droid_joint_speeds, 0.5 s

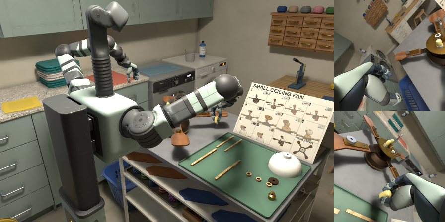R joints 121 31 43 79 21 -43 -93, 576 -147 144, 0 -1 -100, 27 96 -1, 11, tips 12 27 104, 21 50 106, 6 51 105, -8 36 47. L joints 170 62 44 123 79 -9 -28, 426 331 282, 0 0 -100, -99 -17 0, 48, tips 13 -9 104, 17 -70 106, 4 -70 105, -10 -71 103. Torso joints 726. Base. Camera -389 -785 712, 63 65 -42, 71 -70 -1

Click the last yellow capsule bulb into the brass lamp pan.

[0.02, -0.43, 0.27, -0.06, 0.08, 0.14, 0.40, 1.00, 0.002, 0.000, 0.000, 0.000, -0.002, 0.000, 0.000, 0.000, 0.000, 0.000, 0.002, 0.000, 0.00, 0.00, 0.00, 0.00, 0.00, 0.00, 0.00, 0.40, 0.000, 0.000, 0.000, 0.000, 0.000, 0.000, 0.000, 0.000, 0.000, 0.000, 0.000, 0.000, 0.001, 0.000, 0.000, 0.000]
